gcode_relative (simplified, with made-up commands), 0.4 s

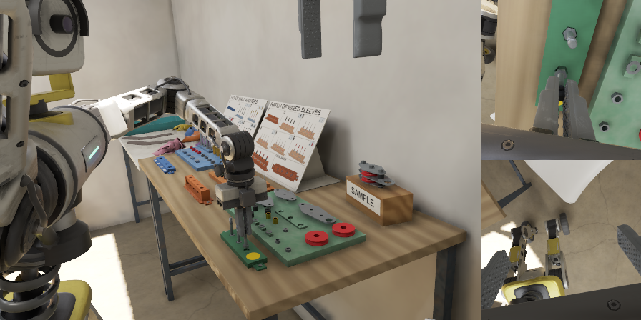R 398 -243 1310, 0 0 -100, 0 -100 0, 110. L 368 215 905, -1 0 -100, 98 21 -1, 7. Base. Camera 244 -584 1308, 15 95 -27, 98 -18 -9

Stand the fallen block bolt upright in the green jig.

T2 G91 G1 X0.8 Y-0.6 Z-2.9 A0.4 B-0.3 C2.0 S0.3
